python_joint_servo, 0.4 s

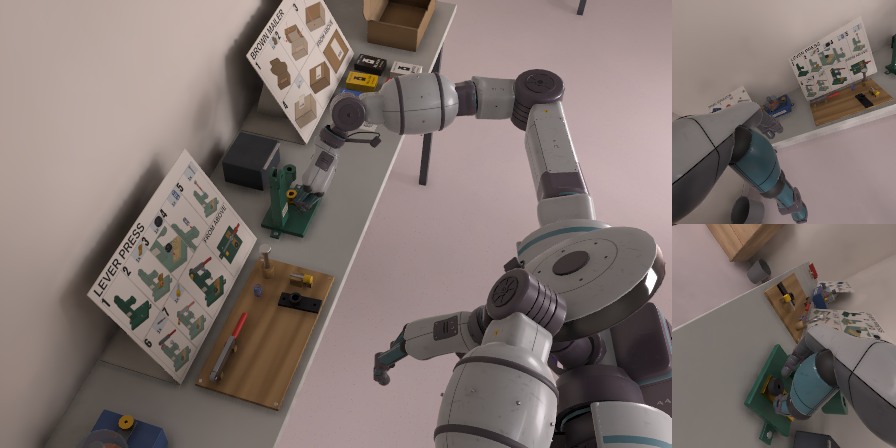R joints 108 92 -74 102 121 -54 -86, 663 -562 33, 42 -11 -90, 24 97 -1, 20, tips 18 28 153, 23 84 155, 8 54 93. L joints 161 45 -63 141 110 -107 99, 392 87 345, 0 0 -100, -100 0 0, 119, tips 21 14 152, 30 -130 154, 6 -130 154. Torso joints 279. Base. Camera 497 734 1460, 4 -65 -76, -100 -6 -1
right.servo_j([1.881, 1.610, -1.286, 1.774, 2.104, -0.941, -1.500])
right.gripper.move(0.020)
right.move_thumb(0.018, 0.028, 0.153)
right.move_index(0.023, 0.084, 0.155)
right.move_middle(0.008, 0.054, 0.093)
left.servo_j([2.808, 0.786, -1.091, 2.468, 1.915, -1.869, 1.728])
left.gripper.move(0.119)
left.move_thumb(0.021, 0.014, 0.152)
left.move_index(0.030, -0.130, 0.154)
left.move_middle(0.006, -0.130, 0.154)
torso.move(0.279)
base.move(0.000, 0.000, 0.000)

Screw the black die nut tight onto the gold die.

right.servo_j([1.868, 1.655, -1.286, 1.844, 2.107, -0.915, -1.482])
right.gripper.move(0.008)
right.move_thumb(0.023, 0.034, 0.153)
right.move_middle(0.008, 0.054, 0.092)
left.servo_j([2.807, 0.788, -1.090, 2.469, 1.915, -1.869, 1.727])
